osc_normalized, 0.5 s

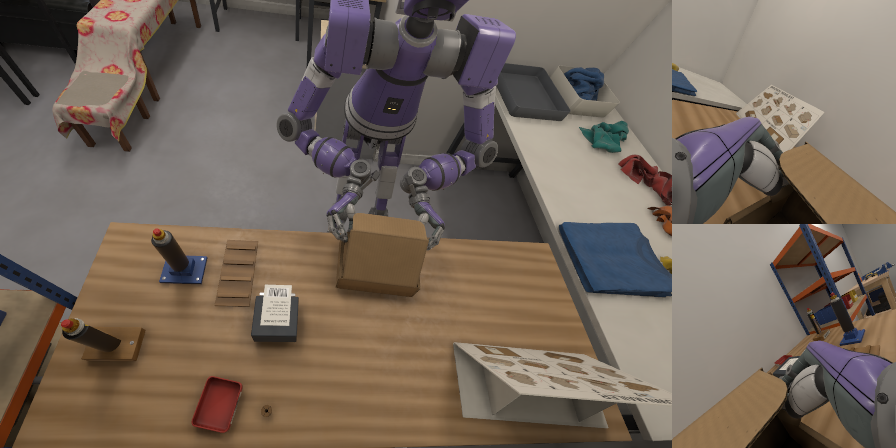R 469 -127 150, 88 28 -39, 37 -91 18, 0, tips 19 40 124, 23 55 127, 5 51 124, -12 48 120. L 478 102 149, 85 -34 -39, -44 -88 -19, 0, tips 18 -40 123, 18 -55 126, 2 -49 125, -11 -45 120. Base. Camera 924 -243 937, -53 9 -84, -3 99 12

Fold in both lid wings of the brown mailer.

[0.000, 0.000, 0.000, 0.000, 0.000, 0.000, 0.99, 0.000, 0.000, 0.000, 0.000, 0.000, 0.000, 0.000, 0.000, 0.000, 0.000, 0.000, 0.000, 0.004, 0.013, 0.033, 0.004, -0.044, 0.019, 1.00, 0.000, 0.000, 0.000, 0.000, 0.000, 0.000, 0.000, 0.000, 0.000, 0.000, 0.000, 0.000, 0.000, 0.000, 0.000]
